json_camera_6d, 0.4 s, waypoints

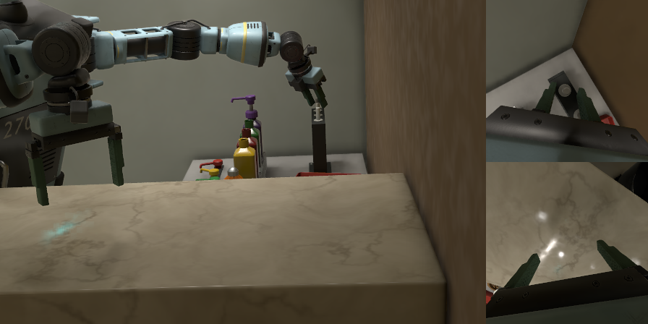R -243 37 1130, 7 95 30, -82 22 -53, 110. L 224 -180 2264, 42 72 55, 67 16 -72, 40. Base. Camera 705, -7 -95 -29
{"right": {"position": [-0.243, 0.037, 1.130], "rotation": [0.572, 0.206, -0.794, -0.817, 0.223, -0.531], "gripper": 0.110}, "left": {"position": [0.224, -0.180, 2.264], "rotation": [0.612, -0.672, 0.417, 0.673, 0.165, -0.721], "gripper": 0.040}, "base": [0.000, 0.000, 0.000]}

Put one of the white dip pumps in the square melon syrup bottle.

{"right": {"position": [-0.243, 0.036, 1.130], "rotation": [0.572, 0.207, -0.794, -0.817, 0.223, -0.531], "gripper": 0.110}, "left": {"position": [0.228, -0.175, 2.268], "rotation": [0.624, -0.680, 0.387, 0.647, 0.171, -0.743], "gripper": 0.040}, "base": [0.001, 0.000, 0.000]}
